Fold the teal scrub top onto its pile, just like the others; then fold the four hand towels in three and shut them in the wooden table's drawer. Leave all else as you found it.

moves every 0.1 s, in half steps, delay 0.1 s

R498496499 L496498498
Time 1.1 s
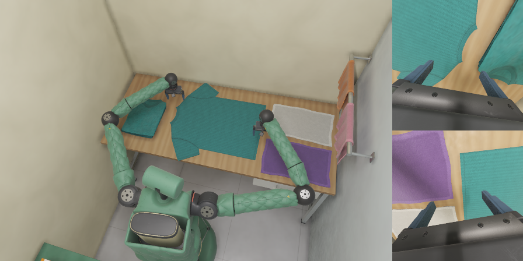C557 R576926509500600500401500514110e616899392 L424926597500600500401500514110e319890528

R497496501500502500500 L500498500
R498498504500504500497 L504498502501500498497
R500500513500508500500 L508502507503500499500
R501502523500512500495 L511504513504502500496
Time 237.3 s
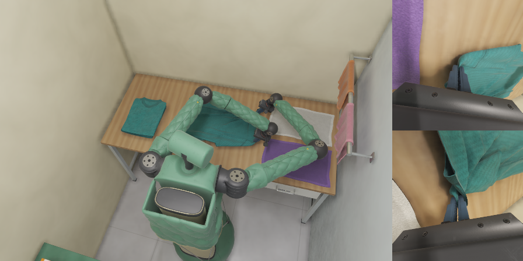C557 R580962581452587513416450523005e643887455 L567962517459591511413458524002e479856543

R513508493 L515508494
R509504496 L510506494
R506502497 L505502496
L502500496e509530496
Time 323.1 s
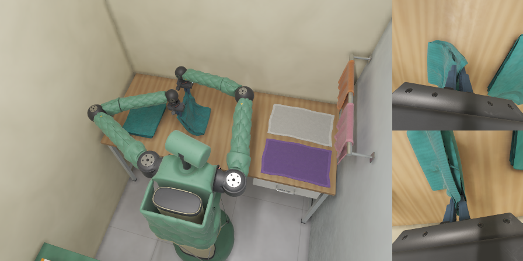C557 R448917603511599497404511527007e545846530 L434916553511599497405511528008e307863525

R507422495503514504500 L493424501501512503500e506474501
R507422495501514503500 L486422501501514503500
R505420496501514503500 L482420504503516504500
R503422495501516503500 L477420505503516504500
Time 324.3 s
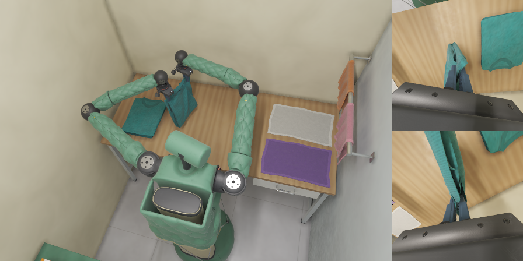C557 R450881601504600498425505566007e549827525 L418881560504600497425504566008e301853518

R495480479502536501500 L457480533502538501500
R496482477501536503500 L455480537502538501500
R496482477503536504500 L454482539504538502500
R496484477504536502500 L457486538504536502500
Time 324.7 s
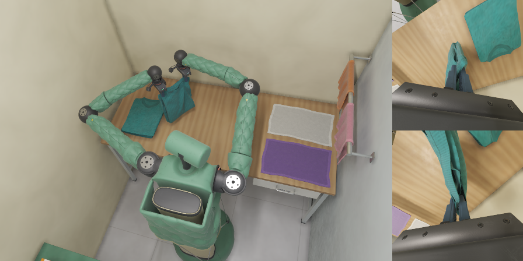C557 R448877597502600499449502586007e551824523 L406877570502600498449503586008e298855514

R496484475502538501500 L456486540504536502500
R494488474502538501500 L457486540504536502500
R494490474502536501500 L460490540503538504500e500502500
R494492474502536501500 L466494536503538504500
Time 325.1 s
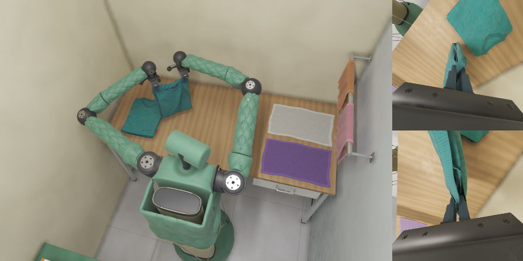C557 R447875592501600500474501597007e553820521 L396876579500600499475501597008e296856512

R493494476502536501500 L472494535502536501500
R490496476501532503500 L476494532502534501500
R487496477499532502500e481494501 L477496533502532501500
R483496477500532500500 L478496531500532500500
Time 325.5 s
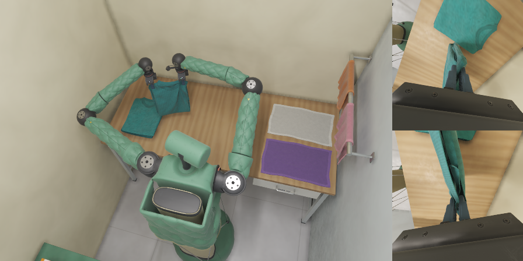C557 R445876588500600500496500600007e553817520 L391875586500600500496500600008e296857512

R477496476500532500500 L477496533500532500500
R474496477500532500500 L480496532502532501500e505498507
R474496477500532500500 L484496530502532501500
R472496476500530500500 L486494529500530500500
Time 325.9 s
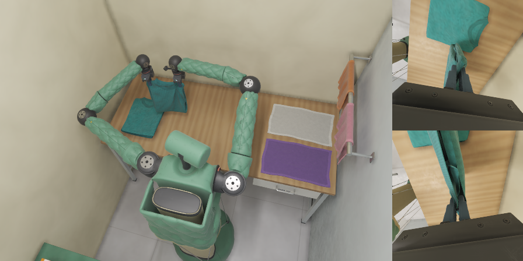C557 R439875583500600500520500598007e549813519 L386875593500600500520500598008e297856513

R471496477500528500500 L487496527500528500500
R472496480500524500500 L490496526502526501500
R474496481500522500500 L492496523502524501500
R477496483500520500500 L495494518502520501500
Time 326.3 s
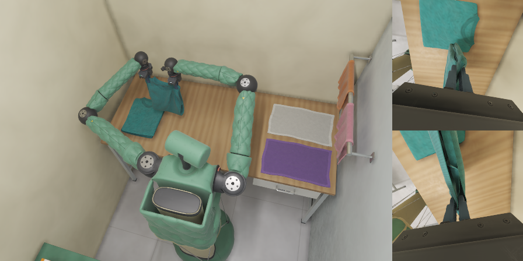C557 R433876579501600500538500592007e545810519 L384875600500600500539500592008e298857514

R481496485500518500500 L497494514500516500500
R486496488500514500500 L499496511500512500500
R490496490502510501500 L499496506501510498500
R495496493502506501500 L501496503501508498500
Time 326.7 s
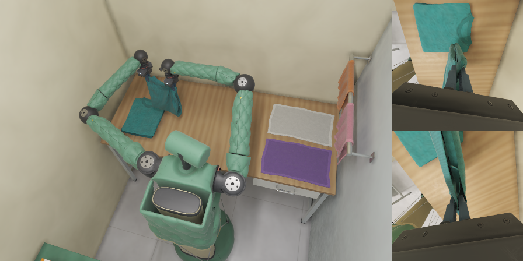C557 R429875577501600500548500588007e542809518 L383875603500600500548500588008e299857515

R497496494500504500500 L500496500500506500500
hold
L501496498
hold
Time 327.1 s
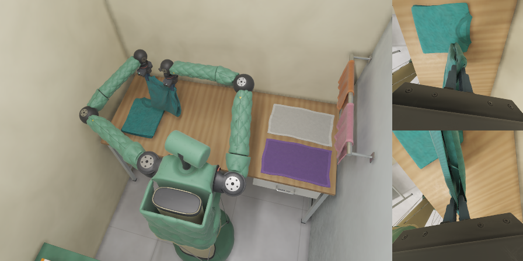C557 R428875577501600500549500587007e541808518 L382875603500600500550500587008e299857516

hold
hold
hold
L502494496
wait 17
B500499503
B499496514
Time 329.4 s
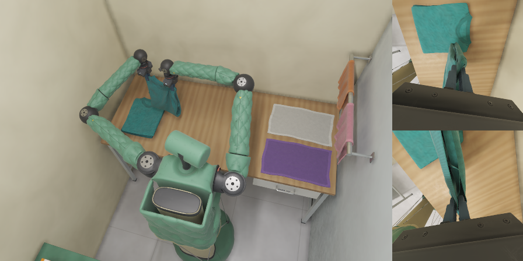C557 R428875577501600500549500587007e541808519 L382875603500600500549500587008e299857515

B498492531
B497488547
B496485558
B495484561
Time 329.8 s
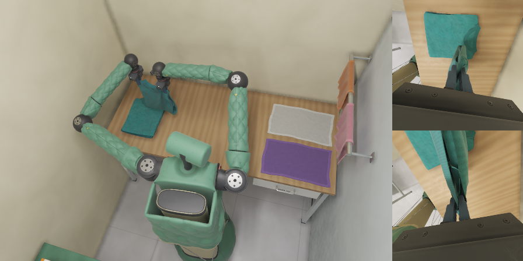C557 R409875569501600500537500593007e529808526 L360875589500600500538500593008e289857491

B495485558
B496487549
B498491533
hold
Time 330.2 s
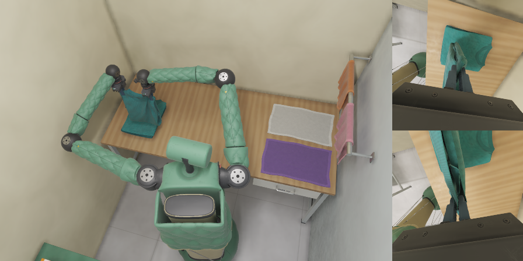C557 R390875557501600500523500597007e515809532 L339875569501600500524500597008e283857464

hold
hold
hold
hold
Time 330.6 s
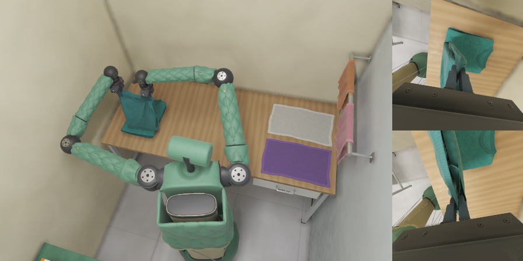C557 R390876557501600500523500597007e514809532 L339876570500600500524500597008e283857463

L502492492
hold
hold
hold
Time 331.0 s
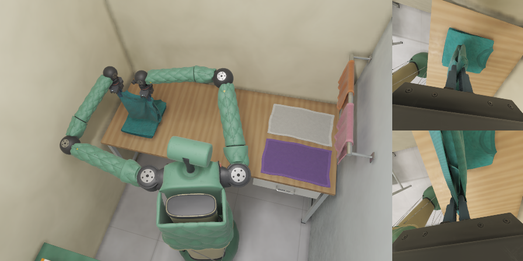C557 R390875557501600500523500597007e515808532 L339875570500600500524500597008e283857463

hold
hold
hold
hold
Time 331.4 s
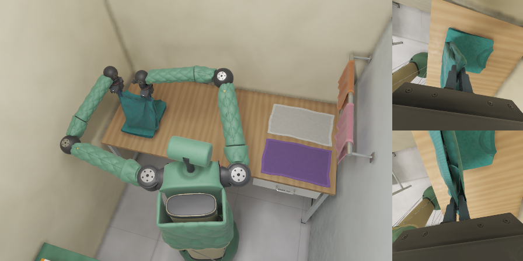C557 R390875557501600500523500597007e514808532 L339875570500600500524500597008e283857463

hold
hold
hold
hold
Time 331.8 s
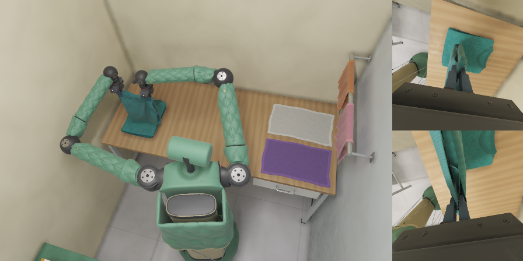C557 R390875557501600500523500597007e515808532 L339875570500600500524500597008e283857463

hold
hold
hold
hold
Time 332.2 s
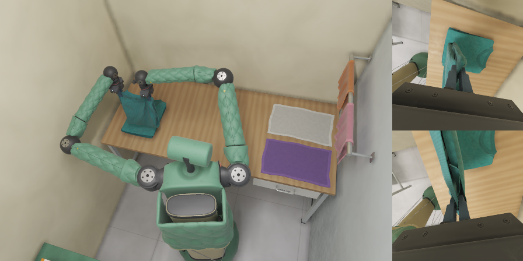C557 R390875557501600500523500597007e515808532 L339875570500600500524500597008e283857463

hold
hold
hold
hold
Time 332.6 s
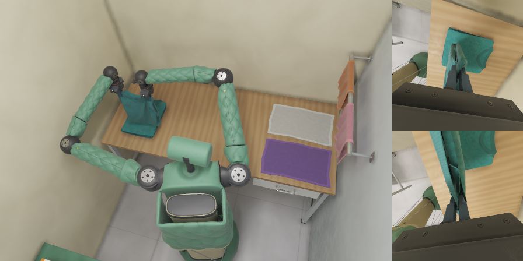C557 R390875557501600500523500597007e515808532 L339875570500600500524500597008e283857463

hold
R500496496 L498496495
R495498493 L495498493
R486500488 L488498489
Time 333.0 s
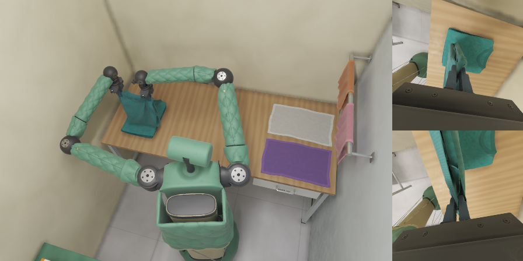C557 R389876557501600500523500597007e514808532 L338875569500600500524500597008e282857462

R481500485 L481500485
R474502481 L472504480
R470506476 L467506477
R466512475 L465510476
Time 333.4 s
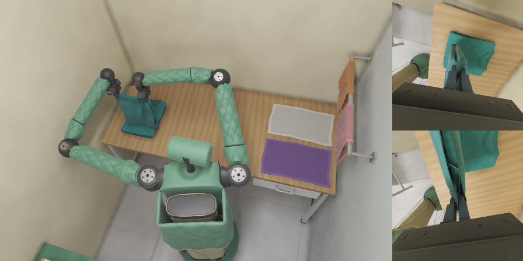C557 R383877553501600500523500597007e508809532 L332877566500600500524500597008e280859456

R462516474 L464514474
R464520478 L465520476
R469524481501500503500 L468524480
R477530488 L474530488
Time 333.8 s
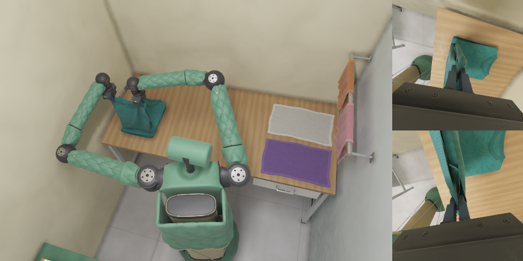C557 R375883548500600500523500597007e501812532 L323883561501600500524500597008e277861449

R483534493 L483534493
R489540496 L490540497
R496544500 L494544499
R502546508497500501500 L501546510499498502500
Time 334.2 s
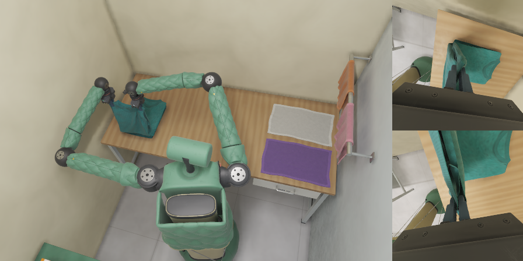C557 R372893548500600500523500597007e498816533 L320893561500600500524500597008e276864446

R509546521495500502500 L508544523496498503500e512502536
R515548535495500502500e489550517 L515546535494500503500
R516546545495500502500 L515544543494500503500
R514542544494500503500 L516544545495500502500
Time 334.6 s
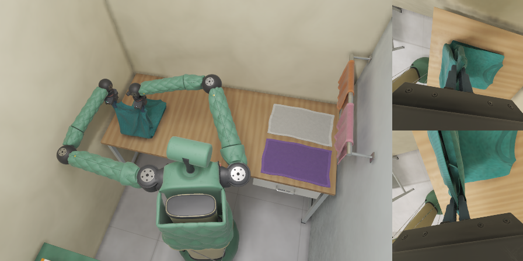C557 R374904557499600495523505597007e498824536 L323904569499600495523506597008e279864453

R515544540494500503500 L514542542495500502500
R515542540495500502500 L513540539495500502500
R514540542493500501500 L515538540494500503500
R514538542492500502500 L514538542494500503500
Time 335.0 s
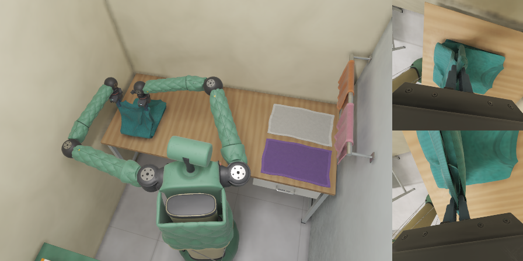C557 R376913566498599489523511597007e499834540 L325913579497599490524511597008e283866464

R514538542494500503500 L514538544494500503500
R514538544494500503500 L514538544492500502500
R514540544495500502500 L514540544492500502500
R515542543495500502500 L513540543495500502500
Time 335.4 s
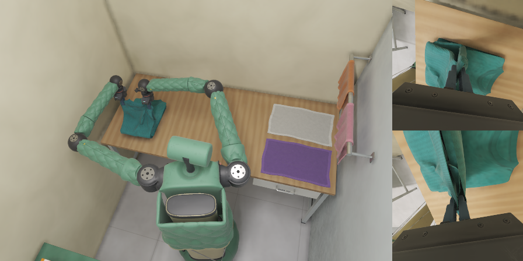C557 R379922576496599485523515596007e500844542 L327922588496599484523516596008e289868476

R515544543492500502500 L514542544495500502500
R516546545492500502500 L516546545494500503500e547516572
R515548547495500502500 L515548547494500503500
R517550548494500503500 L515548547494500503500
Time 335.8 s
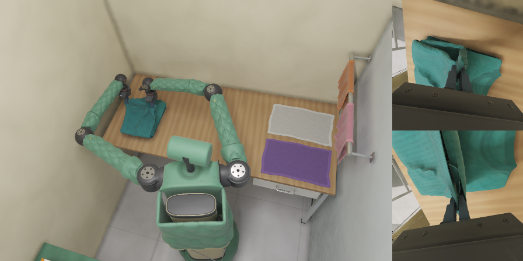C557 R381932586495598479523521595007e498854543 L330933599495598480523521595008e296871488

R515550547494500503500 L514548544492500502500
R515546543492500502500 L515544543492500502500
R515542540493500501500 L514542542494500503500
R514538537495500502500 L514538537496500503500
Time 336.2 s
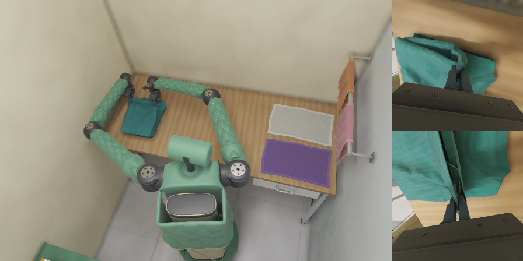C557 R384944597494596473523527593007e494866543 L332944609494596474523527594008e306876500

R513534534 L513532534496500503500
R511530529499500502500 L510528531e557520554
R512524525499500502500 L511524526497500501500e556518551
R510518519 L507516520
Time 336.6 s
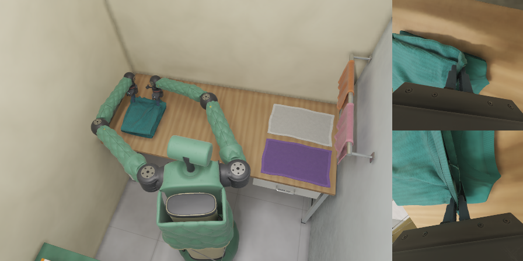C557 R386952604493595471522530593007e489873542 L334951617493595471522530593008e313879508

R508514514498500499500 L507514515499500502500
R508512511 L505510512
R505508507 L506506510
R507502504 L504502505
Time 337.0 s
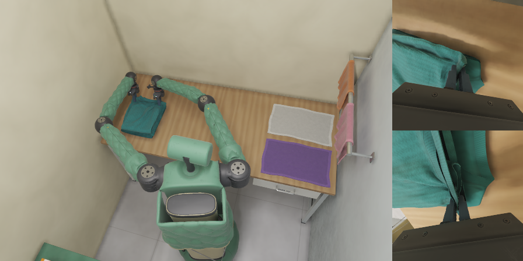C557 R387954607493595470522531593007e486876540 L335954620493595471522530593008e317880511

R506500501 L504500502
hold
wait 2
R504498497
R504498497500500500505
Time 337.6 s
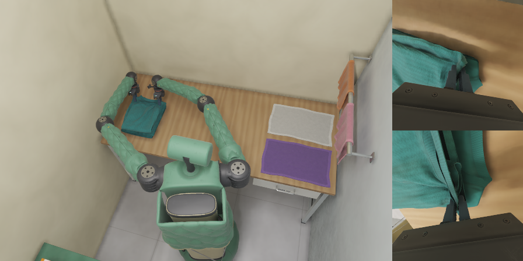C557 R387955608493595470522530593007e485876540 L335955620493595471522530593008e318880512

R505500498502500501500 L503498499
R508500498504502500510 L503500499503500499510
R509500500505502498500 L504500502505500498500
R509500500505500498511 L503500504505500498521
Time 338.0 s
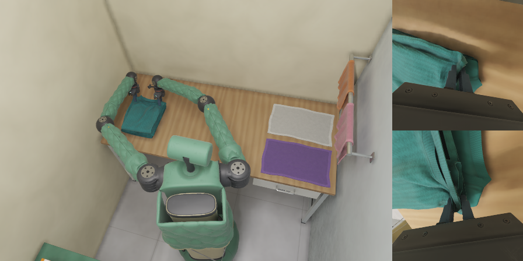C557 R388955608493596472523529593017e487876541 L335955621493596472522529593017e318881511

R508500502505500498500 L503498504505500498500
R509498505508500498512 L504498505508500498511
R508498507511500497500 L507496508510500499500
R509496509510500499504 L507496513510500499504
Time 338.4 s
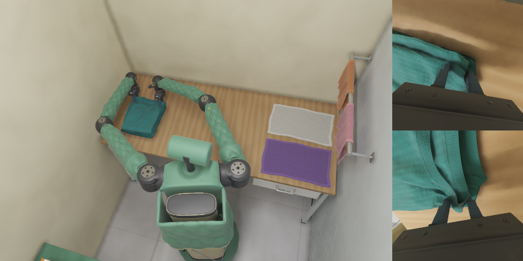C557 R389956610494597477523524594040e488874541 L336956623495597477523524594040e316881510

R510496515508500498500 L509496516508500498500
R512496520508500498500 L509498521508500498500
R512496527508500498500 L511498529508500498500
R515496535508500498500 L513496534508500498500
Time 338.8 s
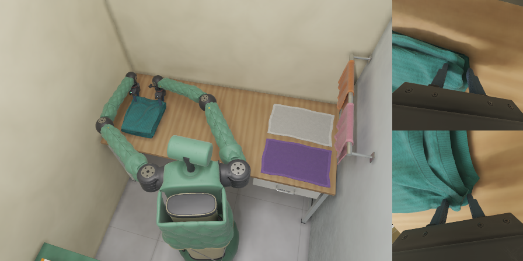C557 R390956614496598483524518596045e487874541 L337956627496598483523517596044e318882512

R515498535508500498500 L516496538507500499500
R517496532508500498500 L513496534507500499500e552508538
R513494518507500499500 L509492521508500498500
R508488507507500499500 L506486510508500498500
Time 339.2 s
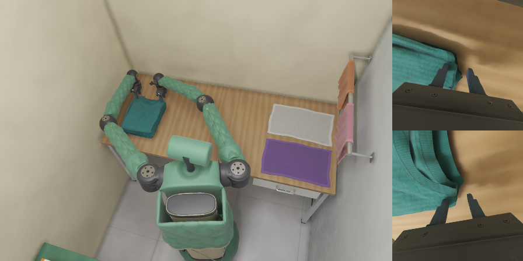C557 R393956622497599488524512596044e484875540 L339956635497599488523512597044e323882516

R504472500508500498500 L504472502507500499500
R504456497508500498500 L505456498507500499500
R505446496508500498500e475480491 L505442496508500498500
R503440495508500498500e478480490 L501438494508500498500
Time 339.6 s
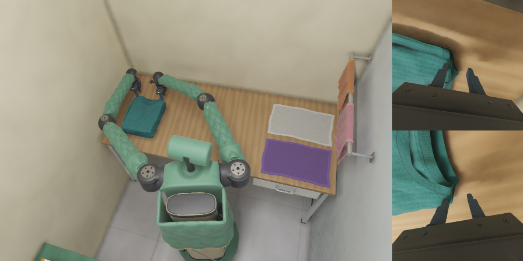C557 R393950623499600494524507597044e487867541 L340950636498600494523507597044e319879513

R499434486507500499500e481480497 L493434487505500498500
R494436474e487482495 L486436476503500499500
R489430458503500499500 L470430463503500499500
R484428441 L458428447503500499500
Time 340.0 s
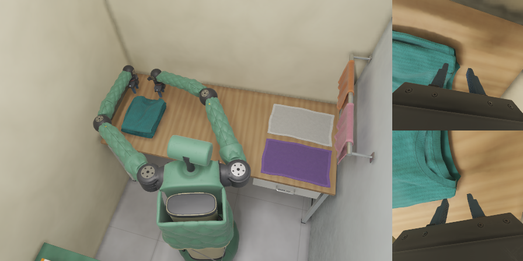C557 R392936620499600498524502597044e492855542 L338936633499600498524502597044e312873507

R479426434503500499500 L452426442503500499500
R480430432 L451430439
R483442440 L457442445e470486468
R487456452500500500500 L466452458501500498500e481488476
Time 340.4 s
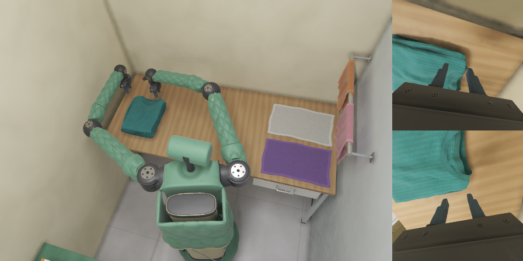C557 R387920604500600500524500597044e497843541 L326920619500600500524500597044e301868494

R493470467 L479468472
R495480479 L487482482
R499488490 L496488491
hold
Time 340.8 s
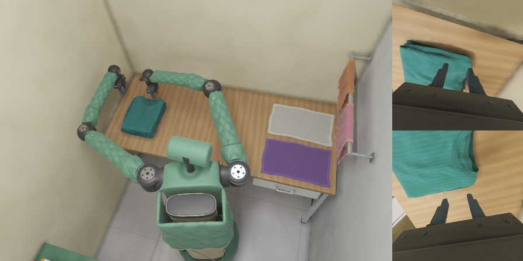C557 R385916600500600500524500597044e498840541 L322916615500600500524500597044e297867490

hold
hold
hold
hold
R507492495 L504494497
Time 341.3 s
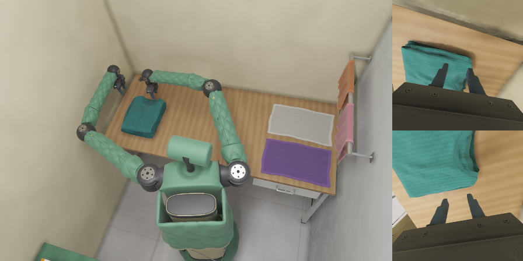C557 R385916600500600500524500597044e498839541 L322916615500600500524500597044e297866489

R511488492 L505490496500502500500
R519482490 L508484493499506502500
R528476486499500497500 L510478490499508502500
R538466480 L511472488498510499500
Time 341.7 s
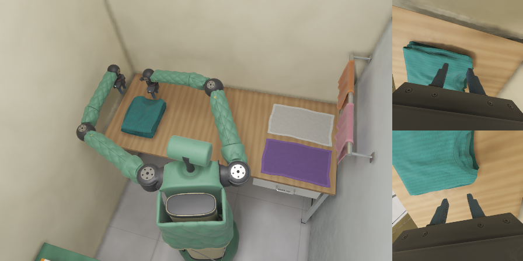C557 R390913597501600500524500597044e502837541 L323913614500600499528501596044e297866489

R546458475497502496500 L513468484498512499500
R556452473498502495500e527474497 L517464482497516501500
R565448469498502495497 L518458480496518500500
R572442464497502494497 L521452478496520500500
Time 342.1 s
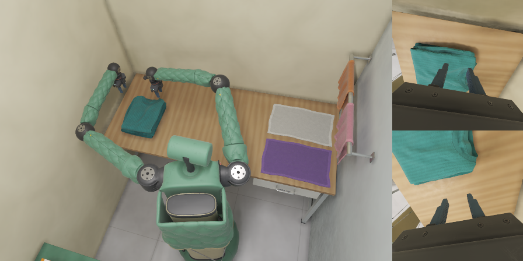C557 R400904593504600499525500597044e513827540 L326907611500600497538503593044e297863489

R580440462497502494500 L522450476496522500497
R580442462497502494500 L522452476496522500500e512484516
R581440460498504492500 L522452476493522501500
R579444459498504492500 L523450474493522501500
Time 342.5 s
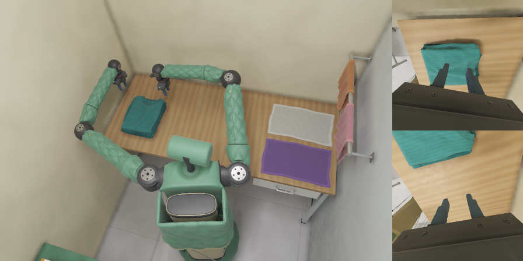C557 R420890584510599497527500596041e529817537 L331896605499600493554507584041e297859488

R581448460497502494500e550472484 L523452474496522500500
R583450461495502493500 L522452473496522500500
R581452460496502491500 L523454471496522500500
R582454458498502492500 L524454472496522500500
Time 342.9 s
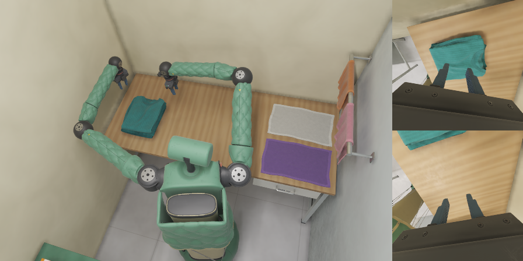C557 R435881577514599495529501596041e544808532 L335887601498599490566509575041e297857488

R585458458497502494500 L524454472494522499500e513480514
R584464459497504494500 L526456473494522499500e512472511
R584466459496504491500 L525456471496522500500e512464511
R582468458496504491500 L525458471495522497500e511462506
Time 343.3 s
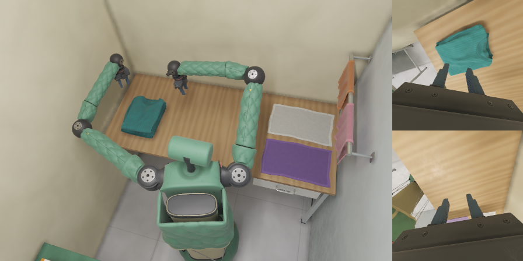C557 R453874569520598493531501595041e560802525 L341878595496599487578511562041e297850487

R582468458496504491500 L524458470493524496500e511462504
R584468459496504491500 L525458471493524496500e513460505
R584470459496504491500 L525458471493524496500e512460502
R587470458495504488500 L526458469493524496500e512460502
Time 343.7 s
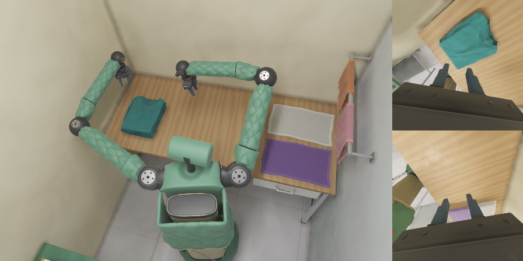C557 R473867559527596489534501594041e574798518 L346869588496598482589511544041e297841484

R585472458495504488500 L527460467495524497500e512462502
R585474458496504491500 L524460468495524497500e514462503
R585474458496504491500 L524460468494524494500e514464503
R586474456496504491500 L527460467494524494500e515460501
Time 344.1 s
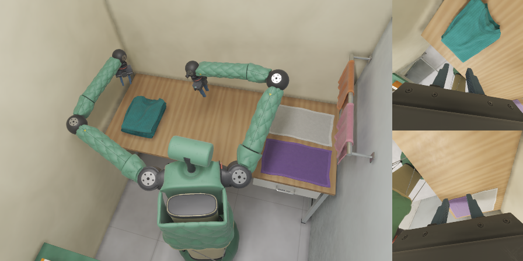C557 R492861551533593486537501593041e588795509 L352861582496598479596510526041e298832482

R586474456496504491500e542476452 L527462467493524496500e518456501
R585478458497504489500e532464445 L527462467493524496500e520458502
R588476457497504489500e538478448 L526462464493526496500e520458502
R588480457496504491500e548500458 L526464464495524497500e519458499
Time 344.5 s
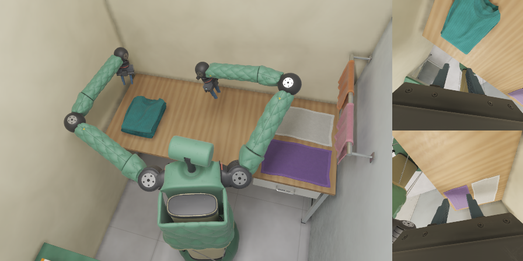C557 R511857542539590483540500592041e599790495 L357854575494597475599508507041e300822479

R588484457496504491500e551510462 L528464465495524497500e519460499
R581488460496504491500e545512468 L526466469493522496500e516472504
R575488463496504491500e534498459 L525470471493520496500
R564490467496502491500e520482456 L521474475495518497500
